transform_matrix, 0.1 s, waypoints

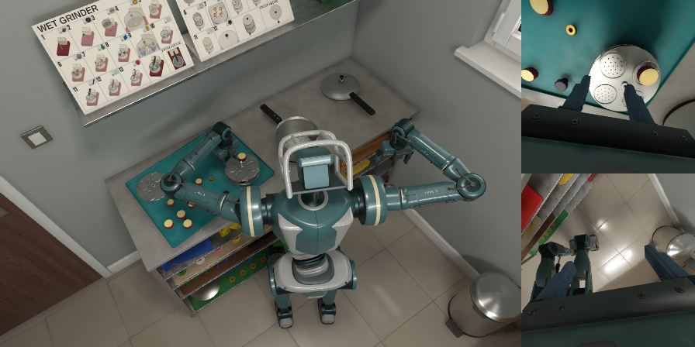R 275 -367 194, 0 0 -100, 0 -100 0, 110. L 418 311 119, 0 -1 -100, 67 -74 1, 54. Base. Camera -614 140 1498, 57 2 -82, -7 -100 -7
right matrix: 1.000 -0.001 0.000 0.275 -0.001 -1.000 0.001 -0.367 0.000 -0.001 -1.000 0.194; gripper: 0.110
left matrix: 0.738 0.675 0.001 0.418 0.675 -0.738 -0.008 0.311 -0.004 0.006 -1.000 0.119; gripper: 0.054
base: 0.000 0.000 0.000

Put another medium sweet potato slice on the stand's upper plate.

right matrix: 1.000 -0.001 0.000 0.275 -0.001 -1.000 0.000 -0.367 0.000 0.000 -1.000 0.194
left matrix: 0.740 0.673 -0.003 0.342 0.673 -0.740 0.001 0.377 -0.001 -0.003 -1.000 0.119
